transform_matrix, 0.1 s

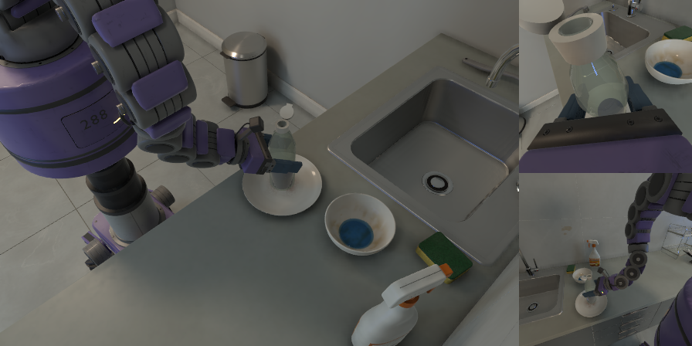R 476 251 888, 49 74 -46, 84 -55 1, 66. Camera 824 -214 1556, -43 45 -78, 76 65 -4
matrix: 0.247 0.838 0.486 0.476 0.391 -0.545 0.742 0.251 0.887 0.007 -0.462 0.888; gripper: 0.066

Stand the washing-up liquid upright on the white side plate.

matrix: 0.247 0.838 0.486 0.472 0.400 -0.545 0.737 0.252 0.883 0.012 -0.470 0.873; gripper: 0.060
